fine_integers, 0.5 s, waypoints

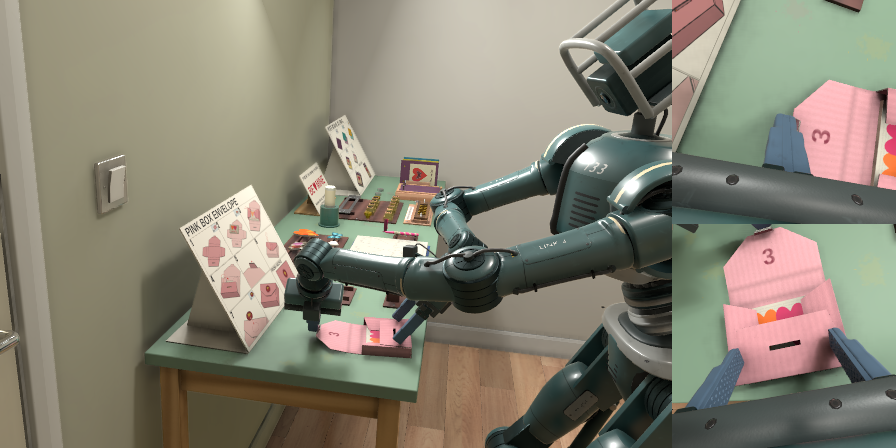R 437 -2 38, 58 0 -81, 0 -100 0, 92. L 613 -2 27, 4 -50 -86, -100 0 -5, 0. Base. Camera 502 1166 597, 6 -96 -29, -100 -7 4
43669,-180,3791,-29913,-6,-9588,9194,61315,-210,2669,19285,-19609,5716,0,0,0,0

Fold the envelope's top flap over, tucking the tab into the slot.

43670,-196,2996,-30031,23,-9329,9199,58822,-398,5669,19262,-19543,5541,47,-43,-12,-1
